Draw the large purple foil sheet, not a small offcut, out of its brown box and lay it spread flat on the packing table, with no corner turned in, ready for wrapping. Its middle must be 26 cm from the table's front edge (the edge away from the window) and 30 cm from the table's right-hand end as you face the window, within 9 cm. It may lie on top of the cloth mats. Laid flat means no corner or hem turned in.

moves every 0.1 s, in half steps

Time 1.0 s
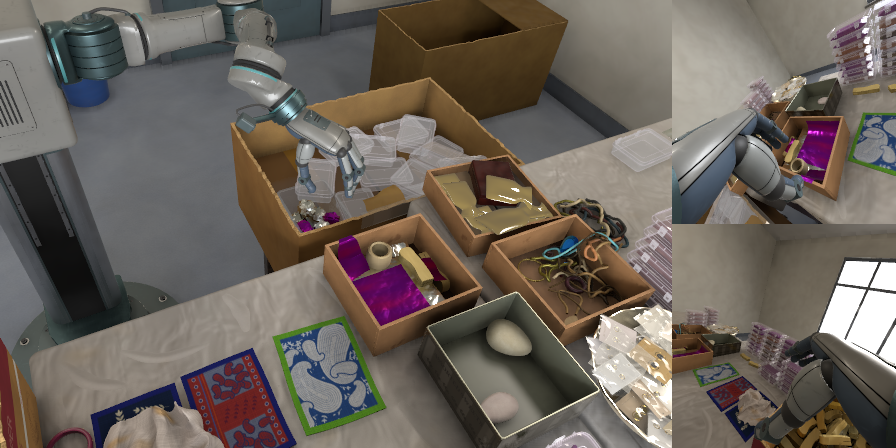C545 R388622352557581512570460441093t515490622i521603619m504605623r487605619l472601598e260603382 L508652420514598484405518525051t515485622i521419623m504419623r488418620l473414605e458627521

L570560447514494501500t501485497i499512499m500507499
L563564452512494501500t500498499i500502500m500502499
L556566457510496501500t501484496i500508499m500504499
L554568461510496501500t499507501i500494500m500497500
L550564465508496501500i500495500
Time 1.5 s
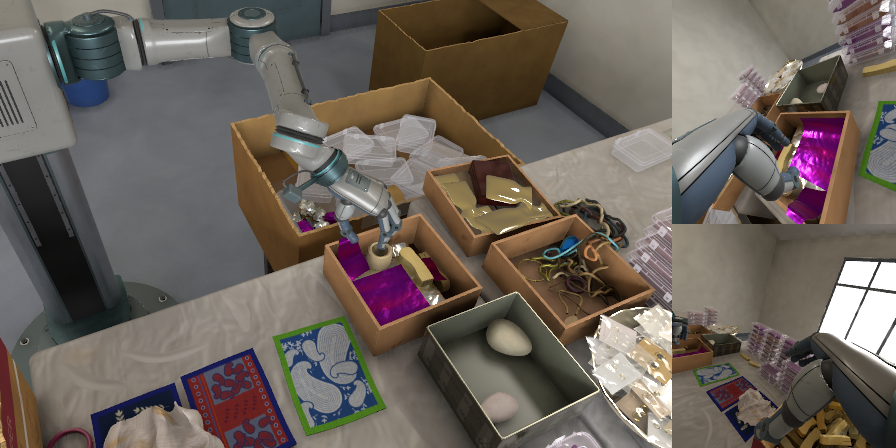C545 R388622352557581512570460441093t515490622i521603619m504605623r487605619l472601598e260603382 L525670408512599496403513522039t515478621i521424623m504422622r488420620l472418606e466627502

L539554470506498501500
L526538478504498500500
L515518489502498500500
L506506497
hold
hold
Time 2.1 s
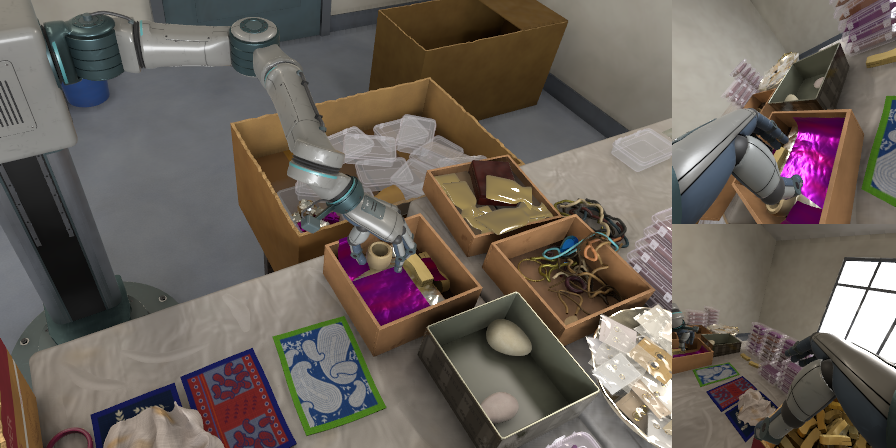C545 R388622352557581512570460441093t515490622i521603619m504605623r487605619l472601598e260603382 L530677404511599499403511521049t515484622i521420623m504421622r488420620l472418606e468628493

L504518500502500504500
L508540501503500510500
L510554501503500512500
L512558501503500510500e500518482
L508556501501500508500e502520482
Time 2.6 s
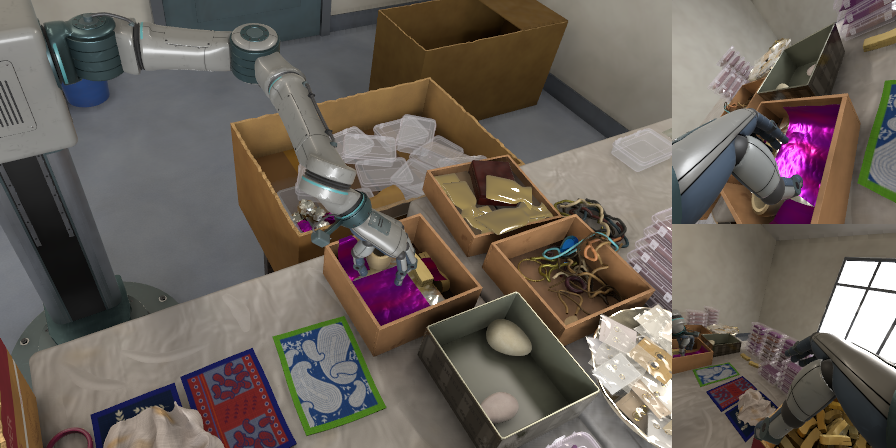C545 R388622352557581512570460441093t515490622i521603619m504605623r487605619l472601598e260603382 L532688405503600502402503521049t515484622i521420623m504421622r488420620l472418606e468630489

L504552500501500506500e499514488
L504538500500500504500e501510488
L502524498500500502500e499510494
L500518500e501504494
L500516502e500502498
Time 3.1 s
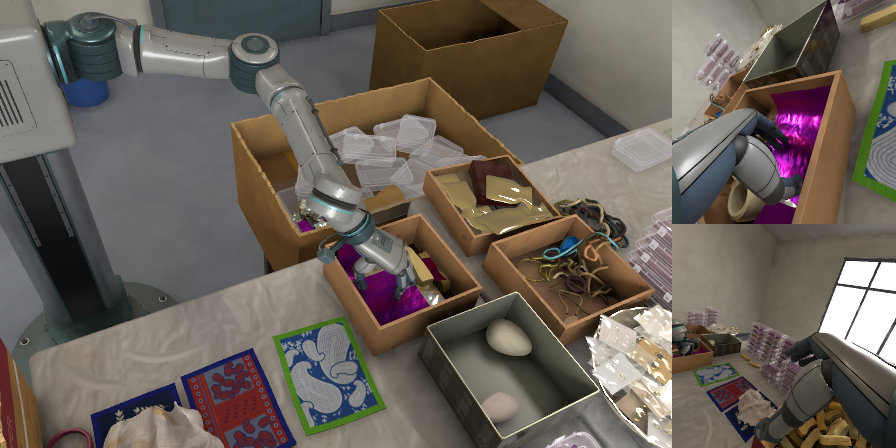C545 R388621352557581512570459441093t515490622i521603619m504605623r487605619l472601598e260603382 L533697405500600502402499521049t515485622i521420623m504421622r488420620l472418606e468633486

L500514502m500499501
Lt501501500
hold
hold
L502512500t501496500i500506500m500504500r500505500l500504501
L506510501
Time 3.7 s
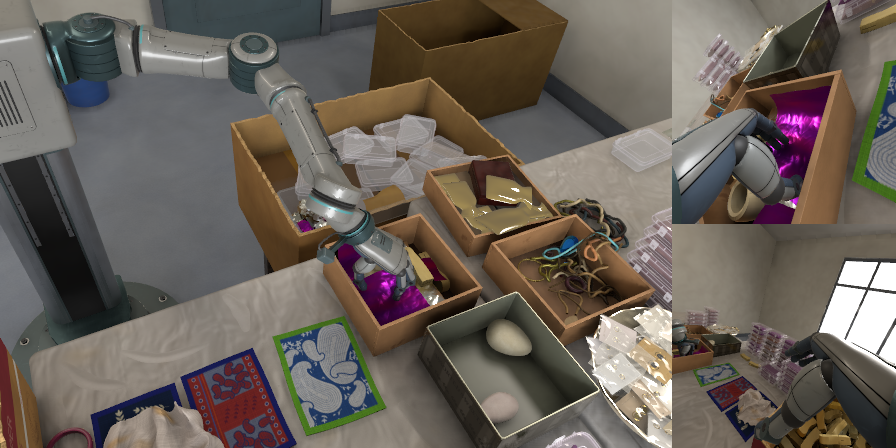C545 R388621352557581512570459441093t515490622i521603619m504605623r487605619l472601598e260603382 L533697404500600502402500521047t515485622i521423623m504422623r488422620l472420607e468633486

L508508499m500504500r500506500l500505501
L508508499i500505500m500504500r500506500l500505501
L508508501t500497500i500504500m500504500r500506500l500505501
L506510501t500496500i500504500m500504500r500506500l500506500
L506510499t500501500i500504500r500506500
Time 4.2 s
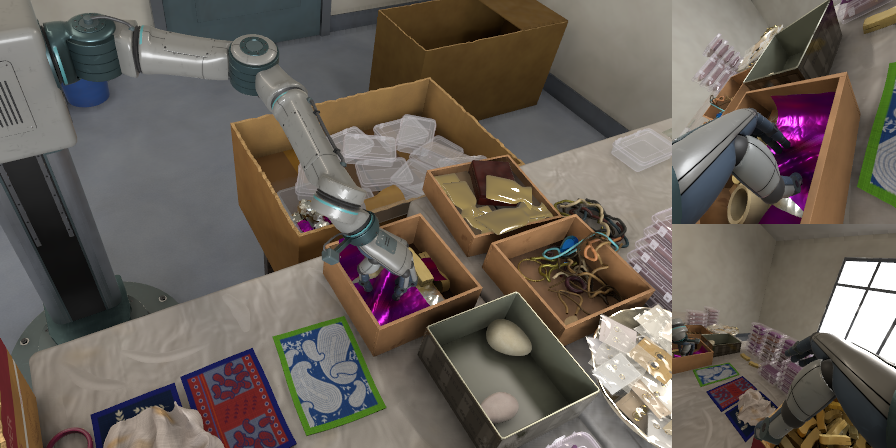C545 R388621352557581512570459441093t515490622i521603619m504605623r487605619l472601598e260603382 L535697404500600502402500521037t515482622i521430623m504429622r488432620l472428608e468633485

L508508499i500504500m500503501r500506500l500504500
L508510499i500504500m500503501r500506500l500506500
L508510499i500504500m500503500r500506500l500506500
L508510501i500504500m500504500r500506500l500506500
L508510501i500504499r500506500l500505500
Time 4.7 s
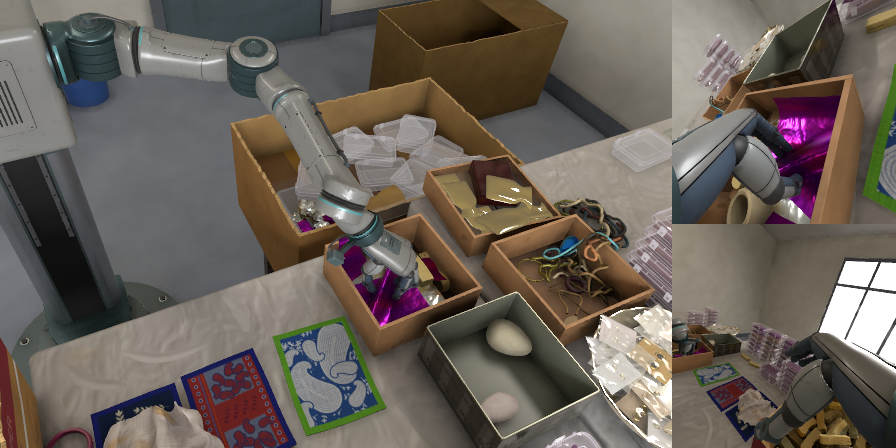C545 R388621352557581512570459441093t515490622i521603619m504605623r487605619l472601598e260603382 L536697404500600502402499521032t515484622i521437623m504436622r488441620l472437608e468634483

L508508499i500504499m500503500r500506499l500504500
L508508499m500503501r500506499l500505500
L508508499i500500501m500503501r500506500l500505500
L508508499m500503501l500505499
Li501500500m500503501r500505500l500505499
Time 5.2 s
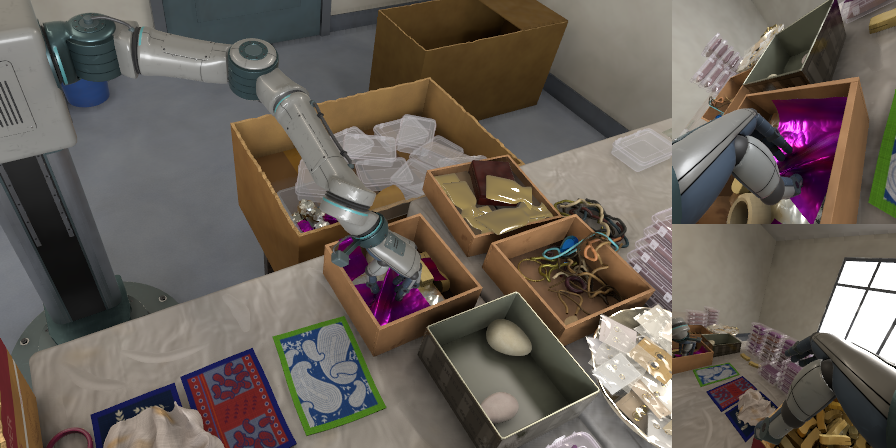C545 R388621352557581512570459441093t515490622i521603619m504605623r487605619l472601598e260603382 L538697403500600502402499521028t515484622i521439622m504443622r488450620l472444607e468634482

L502506500i500502500m500503501
Lm500504500l501500500
L502504502m500504500l500499500
Li500504499m500504500
L502502502i500504499m500503501
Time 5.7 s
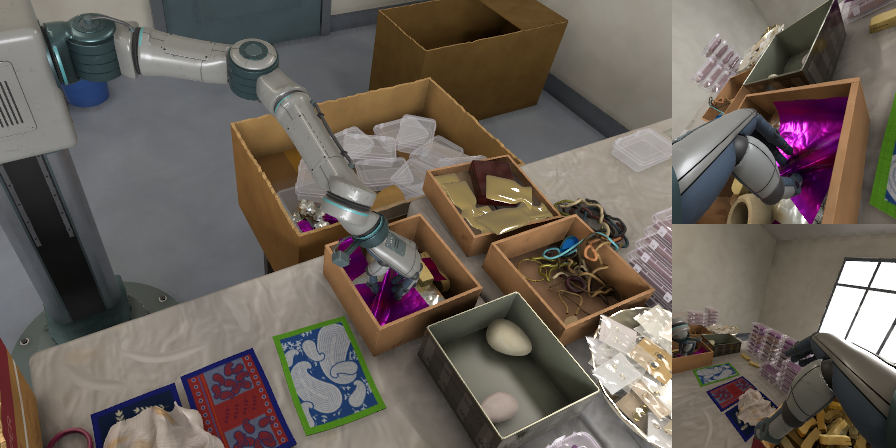C545 R388622352557581512570460441093t515490622i521603619m504605623r487605619l472601598e260603382 L538697403500600502402499521022t515484622i521443622m504450622r488453619l472445607e468634482

Li500504499m500503501l500495501
L500500500l500494501
Li500503499m500501500
Li500503499
Li500503499
Li500501500
Li500501500
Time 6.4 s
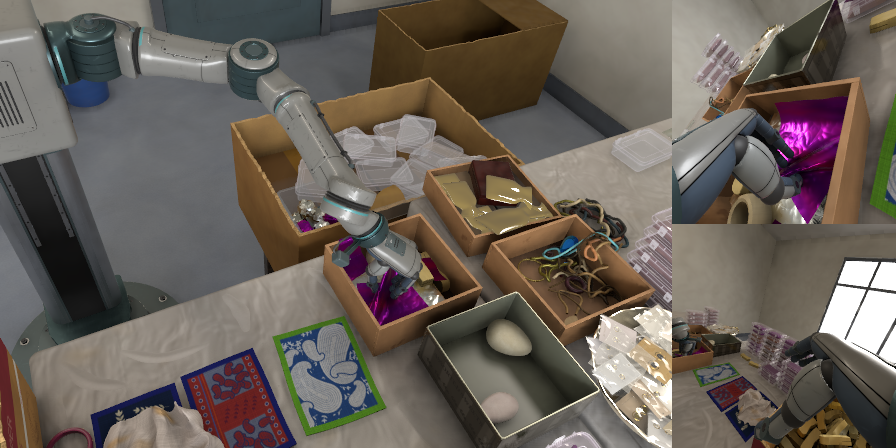C545 R388622352557581512570460441093t515490622i521603619m504605623r487605619l472601598e260603382 L538697403500600502402499521018t515484622i521449620m504453622r488453619l472439608e468634482

Li500502499
Lt500497500i500499500
Lt500492500i500501500m500501500
Lt501489498i500502499m500502499
Lt501489498i500505498
Lt501491498i500505498m500502499
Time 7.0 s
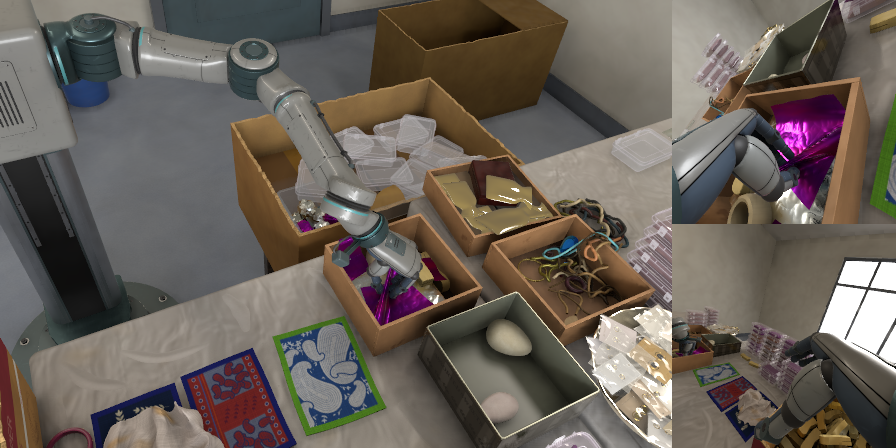C545 R388622352557581512570460441093t515490622i521603619m504605623r487605619l472601598e260603382 L538697403500600502402499521005t516474620i521452619m504454622r488453619l472439608e468634482

hold
Lt500496500i500502499
Lt500497500
L500498500t500497500
Lt500497500
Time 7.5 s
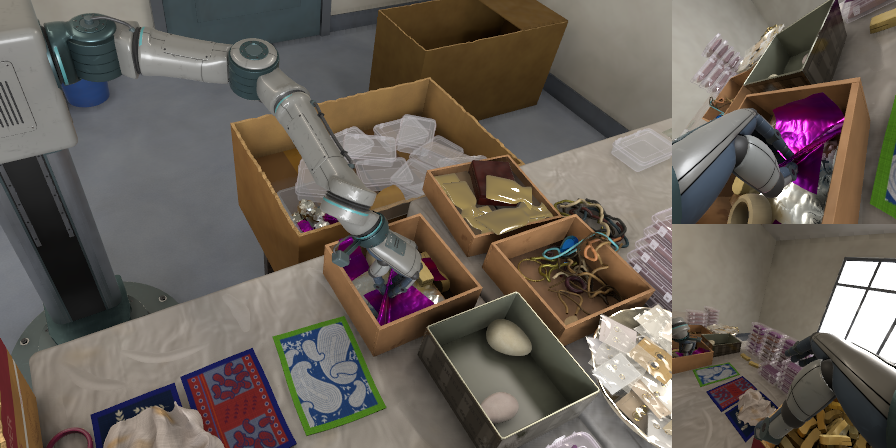C545 R388622352557581512570460441093t515490622i521603619m504605623r487605619l472601598e260603382 L538697403500600502402499521000t516468620i521454618m504455622r488453619l472439608e468633482

hold
Lt500497499
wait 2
L500490500
L500478500
L500468500500500498500
L498460500498500496500
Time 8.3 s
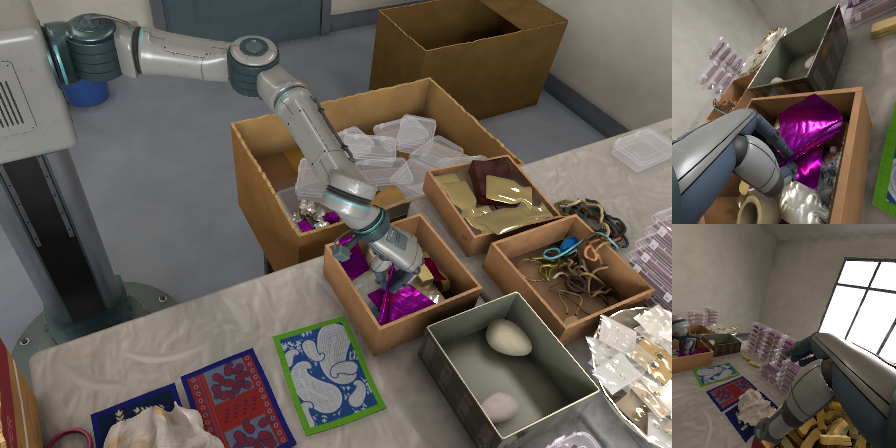C545 R388622352557581512570460441093t515490622i521603619m504605623r487605619l472601598e260603382 L538692403500600502402500521000t516468620i521454618m504455622r488453619l472439608e468632483

L494444501499500494500
L492428501497500490500
L492420501497500490500
L492424501499500490500
L494442501499500492500
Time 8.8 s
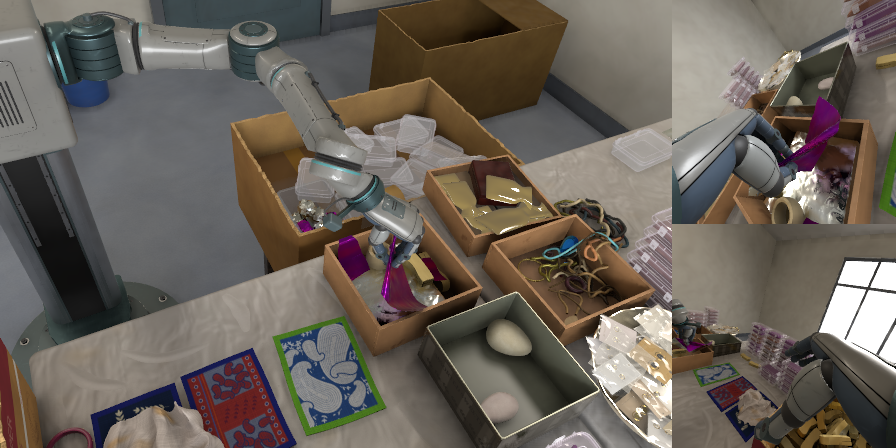C545 R388622352557581512570460441093t515490622i521603619m504605623r487605619l472601598e260603382 L537673404509600500403509521000t516468620i521454618m504455622r488453619l472439608e468627488

L498460502498500496500
L500480500500500498500
hold
hold
hold
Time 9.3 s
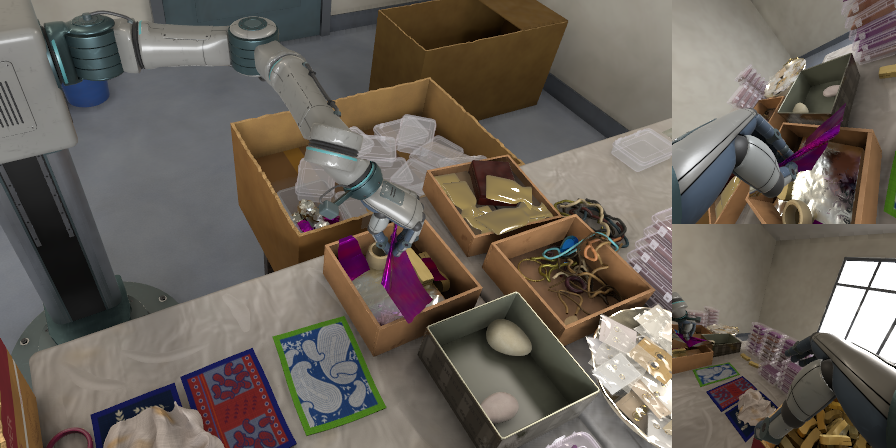C545 R388622352557581512570460441093t515490622i521603619m504605623r487605619l472601598e260603382 L536668404512599500403511521000t516468620i521454618m504455622r488453619l472439608e468626489

hold
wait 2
L483490490500502500500
L466478481500504500500e500500502
L451470471500506500500e500500496
L437470462500506502500
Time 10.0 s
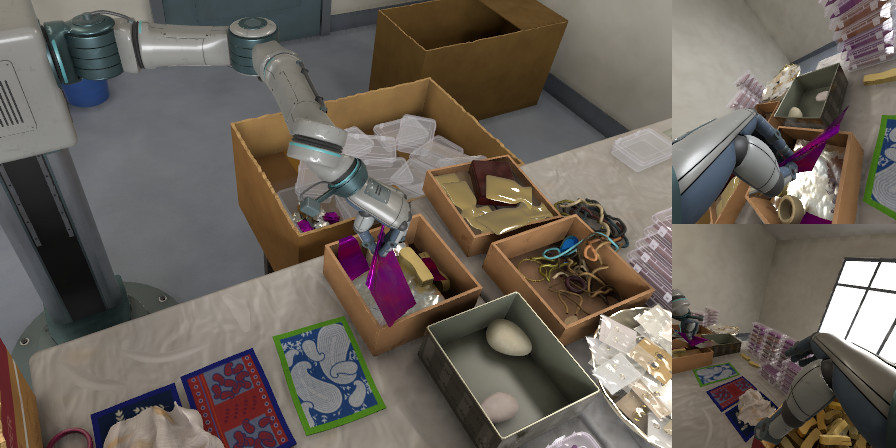C545 R388621352557581512570460441093t515490622i521603619m504605623r487605619l472601598e260603382 L528663399511599499404511524000t516468620i521454618m504455622r488453619l472439608e468626489

L428476453500506504500
L422488450502506504500
L419502446503506506500
L417512446503504506500
L421526448503504506500
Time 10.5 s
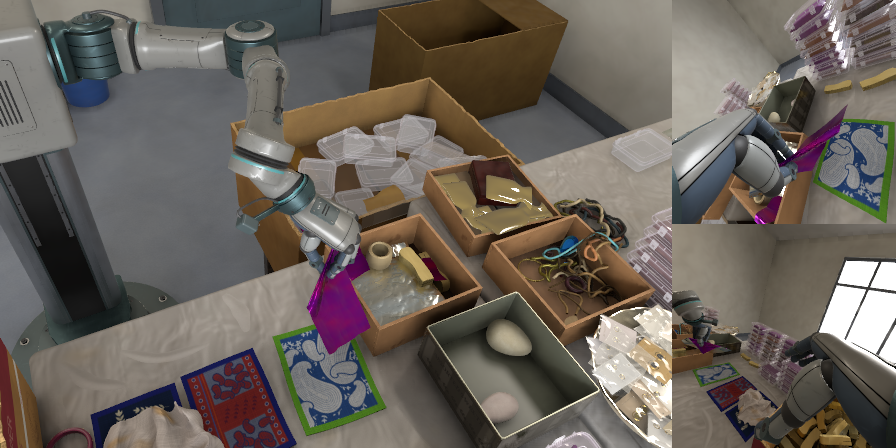C545 R388622352557581512570460441093t515490622i521603619m504605623r487605619l472601598e260603382 L506663384507600500405507529000t516468620i521454618m504455622r488453619l472439608e468623481

L426538453501502508500e496508459
L432548457501500508500e496516459
L435552462501500506500e494514457
L435554462501500506500e494514459
L435554462501500506500e488520455
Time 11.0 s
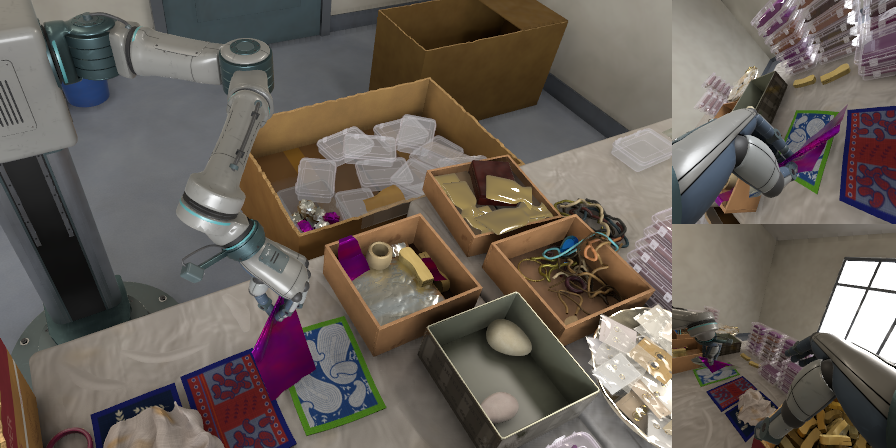C545 R388621352557581512570460441093t515490622i521603619m504605623r487605619l472601598e260603382 L488676373500600502404500529000t516468620i521454618m504455622r488453619l472439608e467626469

L438552460501500506500
L438554460503500506500
L453546465502500504500
L473542471500502504500
L502534478
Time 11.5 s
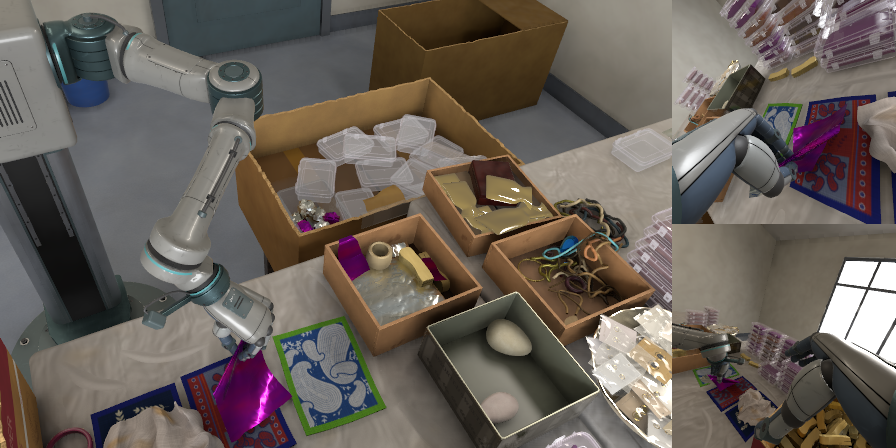C545 R388622352557581512570460441093t515490622i521603619m504605623r487605619l472602598e260603382 L476689363496600503405495530000t516468620i521454618m504455622r488453619l472439608e464631457

L526524482500500500500
L535524487500500496500
L533524489499500494500
L527524493497500494500
L521520494497500494500
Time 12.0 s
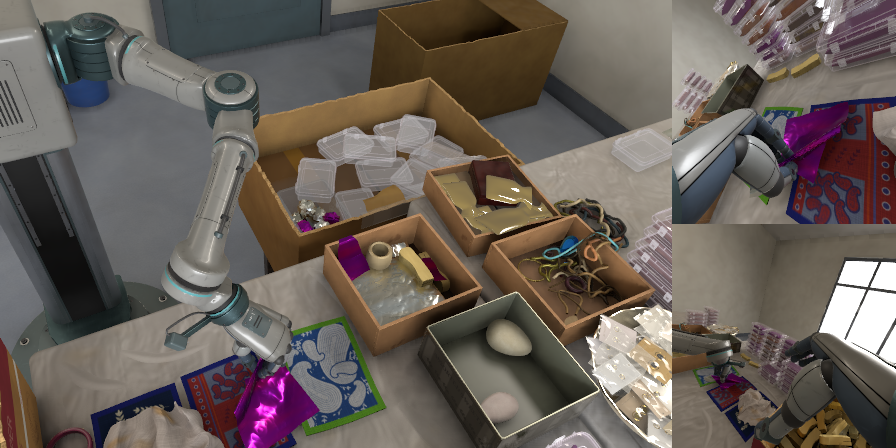C545 R388622352557581512570460441093t515490622i521603619m504605623r487605619l472602598e260603382 L484696360500600502405499530000t516468620i521454618m504455622r488453619l472439608e462634454

L513512495
hold
hold
hold
L502510500
L504520498
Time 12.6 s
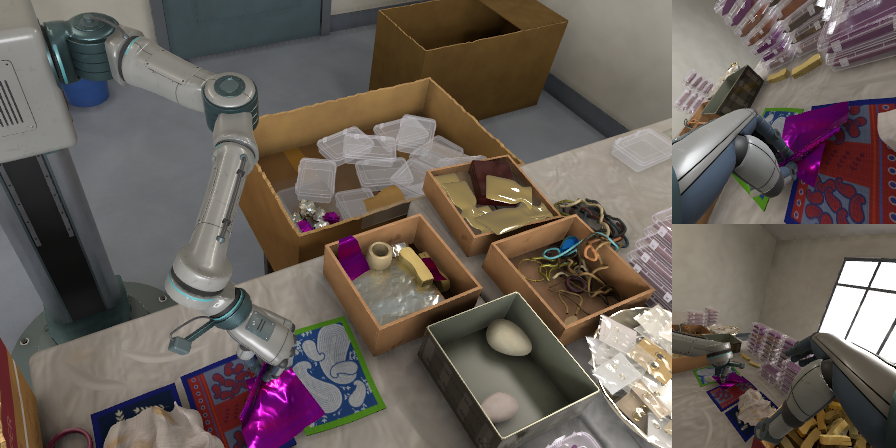C545 R388622352557581512570460441093t515490622i521603619m504605623r487605619l472602598e260603382 L485697359501600502405500530000t516468620i521454618m504455622r488453619l472439608e462635453

L504522498
L504518498
L502514500
L500512500
L498510500e498512500
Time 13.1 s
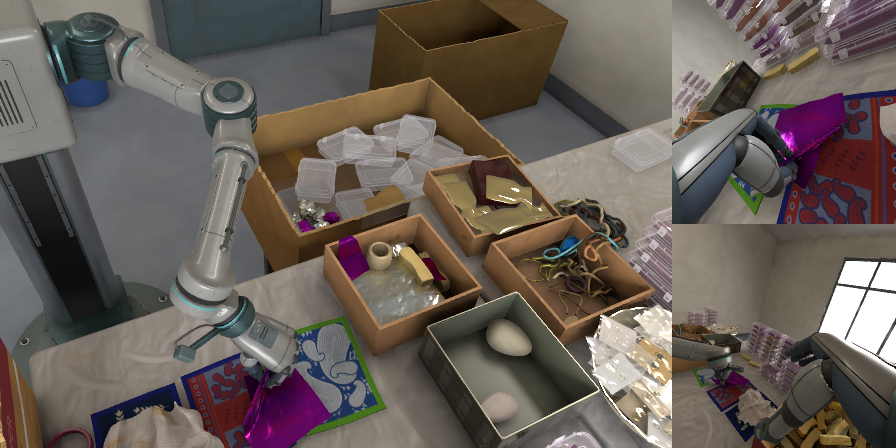C545 R388622352557581512570460441093t515490622i521603619m504605623r487605619l472601598e260603382 L486702359501600502405500530000t516468620i521454618m504455622r488453619l472439608e461637453

hold
hold
hold
hold
Lt500501501i500497502m500495502r499495502l499497500
L500506500t499517504i501475506m499473506r498477505l498484500
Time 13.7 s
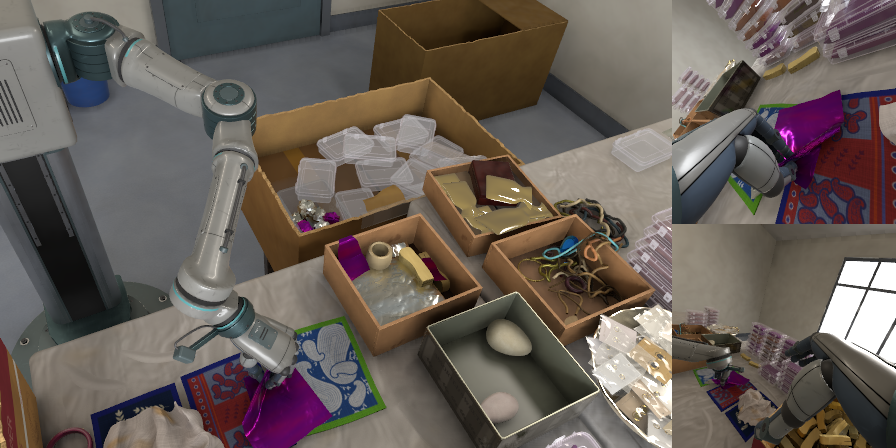C545 R388622352557581512570460441093t515490622i521603619m504605623r487605619l472602598e260603382 L486702359501600502405500530001t515468620i521452619m504452623r487449621l472437608e461638453

Lt500532504i501452504m499452504r497458504l497467495
Lt500538502i500454500m499447499r500452498l499469493
Lt501534498i499471497m501456495r502465495l499478492
Lt501532494i499485496m502472492l502489495
Lt504534492m501471493r502493498l502494497
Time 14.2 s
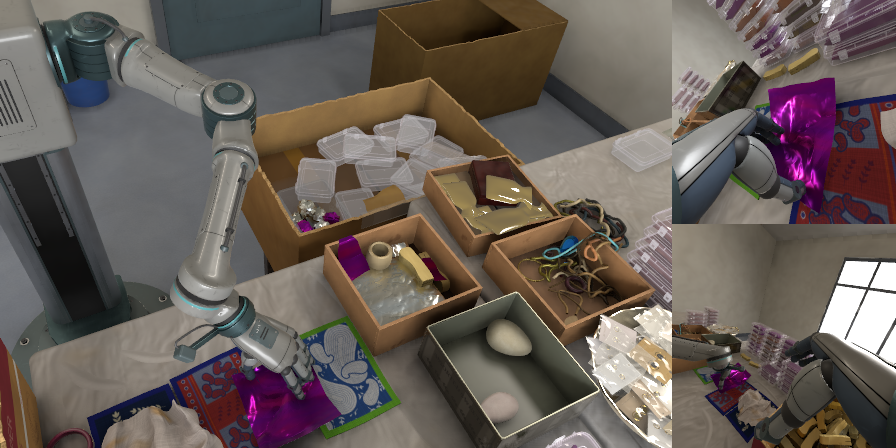C545 R388622352557581512570460441093t515490622i521603619m504605623r487605619l472602598e260603382 L486701359500600502405500530071t514491624i521399620m505411624r487396620l471400600e461638453

Lt505535491m500468492r501498499
Lt505537490m499465492
Lt503524490m499486497
Lt498497502m499507504
Lt497485507m499514506
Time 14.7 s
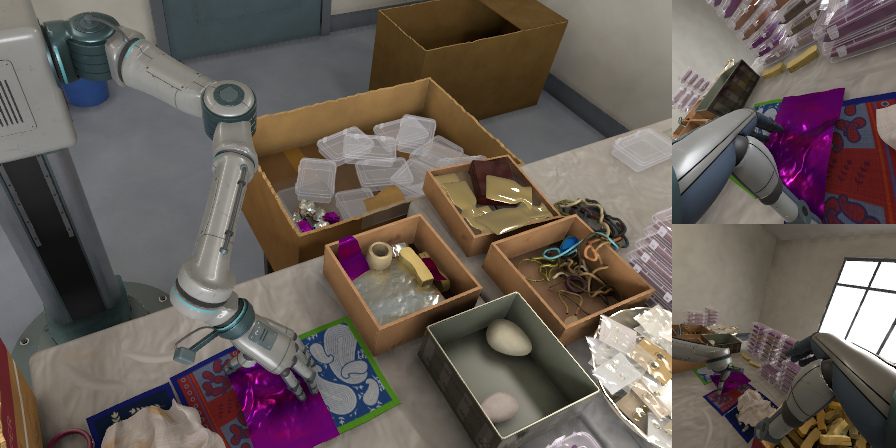C545 R388622352557581512570460441093t515490622i521603619m504605623r487605619l472602598e260603382 L486703359501600502405500530093t517524618i521397619m504385620r488395619l472399599e461638453

Lt497484506m500512504
Lt498490503m500510503
Lt499493502m500509502
Lt500494501m500508501
Lt500495501m500507501
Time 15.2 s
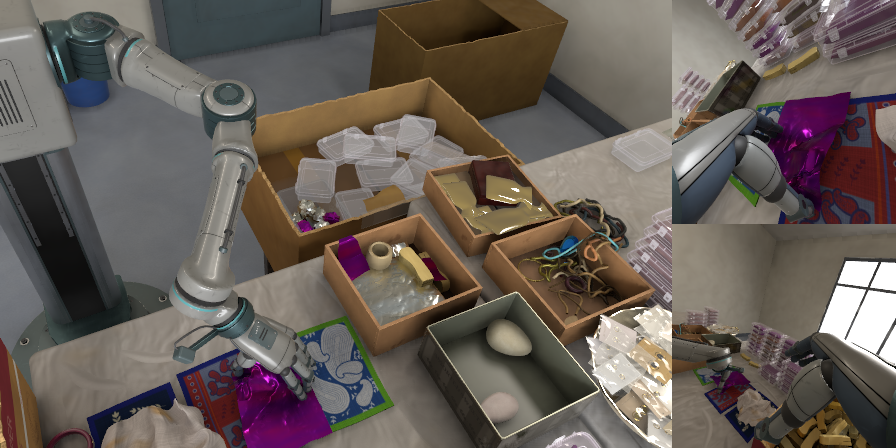C545 R388621352557581512570460441093t515490622i521603619m504605623r487605619l472602598e260603382 L486702359501600502405501530093t515511622i521397619m504395623r488395619l472399599e461638453

Lt500495500m500506501
hold
Lm500504501
hold
Lt500500501m500503501
hold
Lt501501501
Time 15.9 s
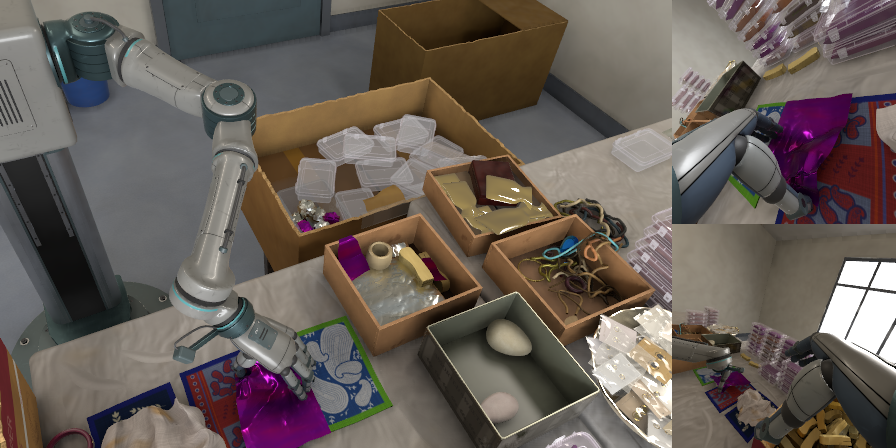C545 R388622352557581512570460441093t515490622i521603619m504605623r487605619l472601598e260603382 L486702359501600502405501530093t515508622i521397619m504396623r488395619l472399599e461638453

Lm500502500
hold
Lt500502499m500501500
L498496502
L498476502t501503499
L500456502498498500500t500502500m500500501
L500446504496496500500t500501500m500498500
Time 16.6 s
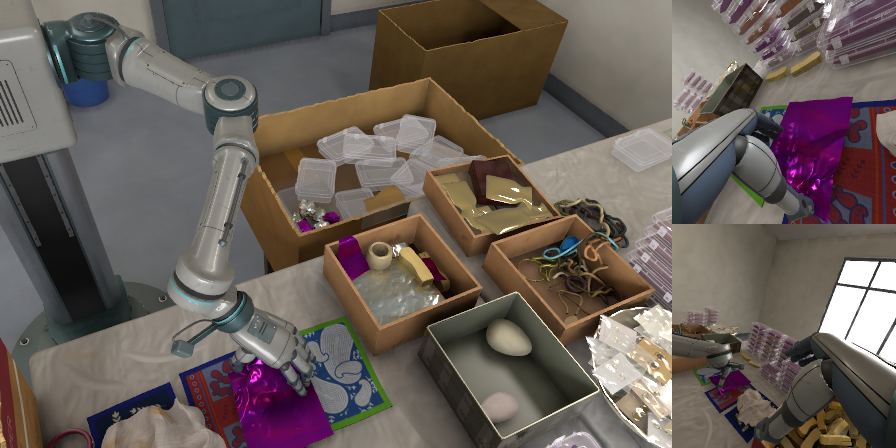C545 R388622352557581512570460441093t515490622i521603619m504605623r487605619l472602598e260603382 L486697359501600501404501529093t515510622i521397619m504397623r488395619l472399599e462636454

L497450512490492499500
L496460522480486500500
L495470532476482500500
L493476533474478499500
L493476531472478497500
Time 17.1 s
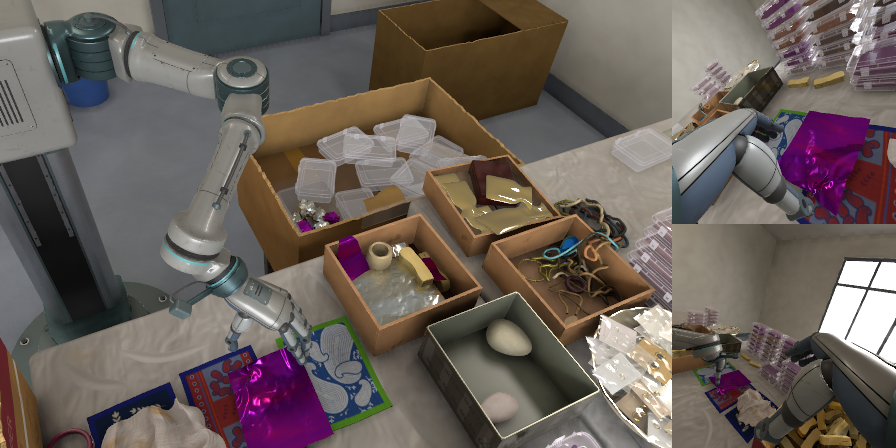C545 R388622352557581512570460441093t515490622i521603619m504605623r487605619l472602598e260603382 L484686365503598483401506515093t515510622i521397619m504395623r488395619l472399599e466632465

L491476533472478497500
L491476533472478499500e509506547
L491478533472478499500
L491478533472478499500
L491476533472478499500
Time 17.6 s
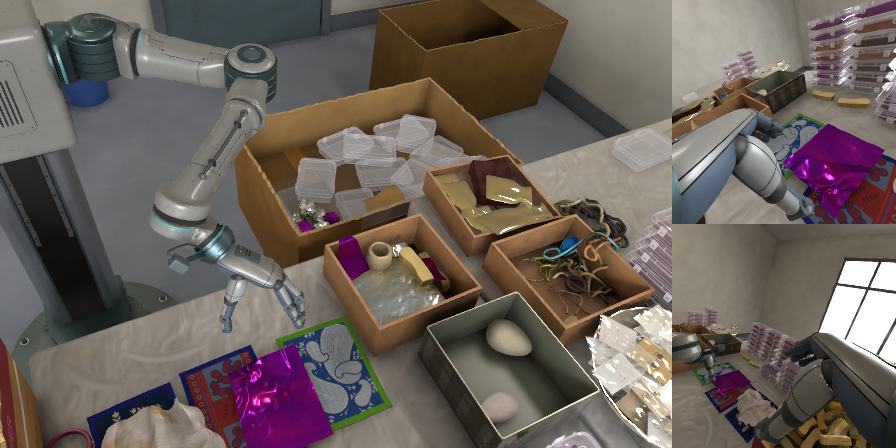C545 R388622352557581512570460441093t515490622i521603619m504605623r487605619l472602598e260603382 L482680373511590458401509492093t515510622i521397619m504395623r488395619l472399599e468633477

L491476533472478499500
L491476533472478499500
L491478531472478497500
L491478531472478497500
L491480529474478499500
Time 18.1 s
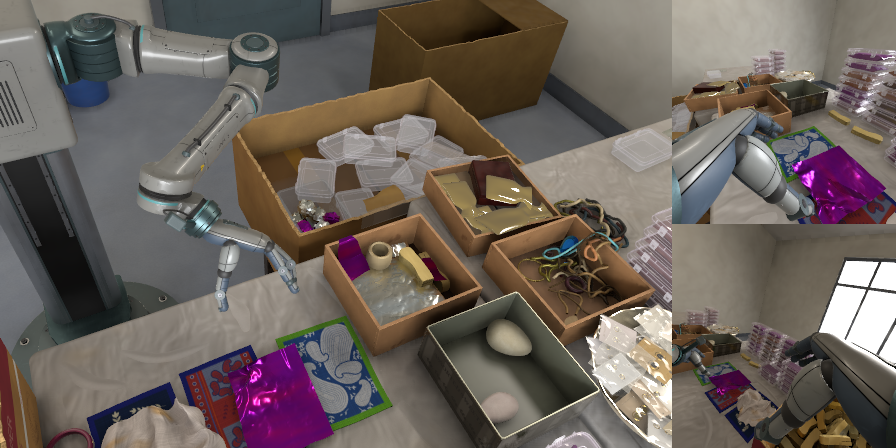C545 R388622352557581512570460441093t515490622i521603619m504605623r487605619l472602598e260603382 L480672382524575439405505469093t515510622i521397619m504395623r488395619l472399599e468632486

L491480527476480500500
L494484522480484498500
L494488516486490499500
L497494508492494499500
hold
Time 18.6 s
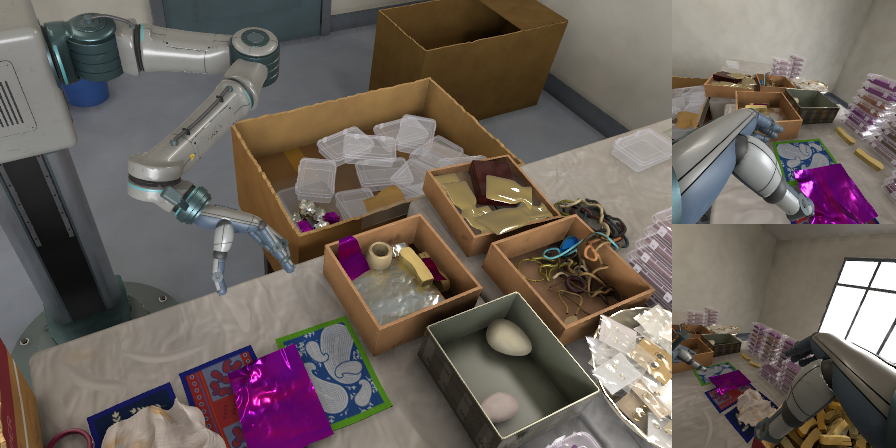C545 R388622352557581512570460441093t515490622i521603619m504605623r487605619l472602598e260603382 L479668387533564431410500456093t515510622i521397619m504395623r488395619l472399599e468632489

hold
hold
L500500500
hold
hold
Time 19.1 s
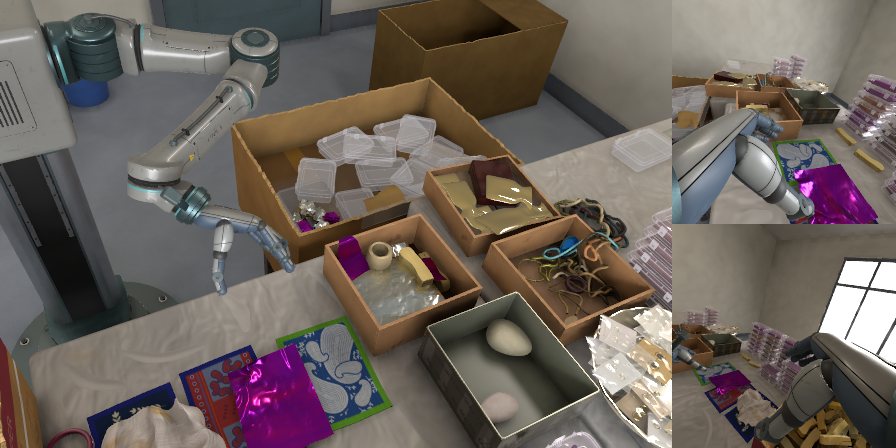C545 R388622352557581512570460441093t515490622i521603619m504605623r487605619l472601598e260603382 L478668387533564431410500456093t515510622i521397619m504395623r488395619l472399599e468632489

hold
hold
hold
hold
hold
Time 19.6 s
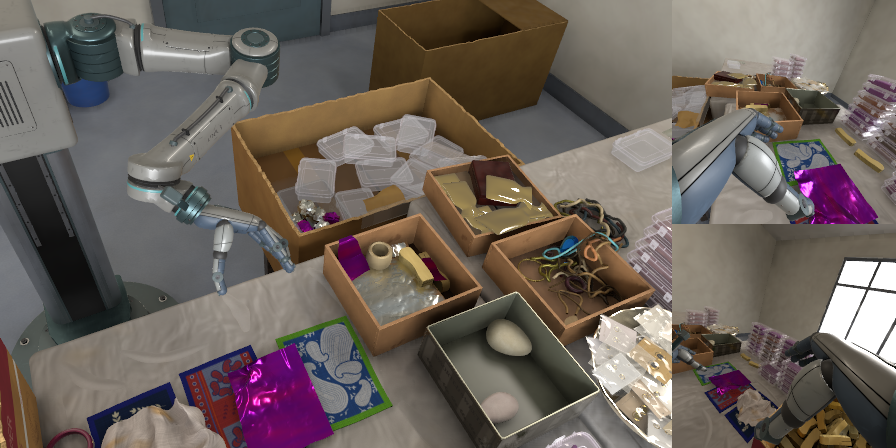C545 R388622352557581512570460441093t515490622i521603619m504605623r487605619l472602598e260603382 L478668387533564431410500456093t515510622i521397619m504395623r488395619l472399599e468632489

done
